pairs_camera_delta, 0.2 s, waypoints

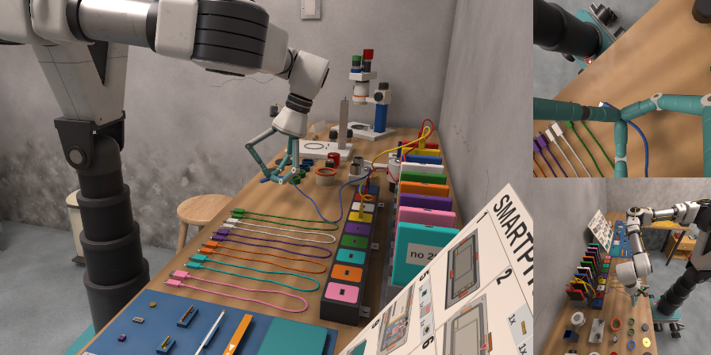R 3 22 987, -33 89 32, 94 29 16, 2, tips 0 -8 164, 6 1 167, -8 3 166. Base. Camera 409, -1 -93 -36

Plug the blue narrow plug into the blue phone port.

position x=+20 y=-47 z=-27 rotation rx=+4.7 ry=-3.3 rz=-6.8 grip=-2 thumb thumb_x=+0 thumb_y=+6 thumb_z=-3 index index_x=-12 index_y=-5 index_z=-7 middle middle_x=+11 middle_y=-5 middle_z=-6 | base forward=+0 left=+0 turn_left=+0.0
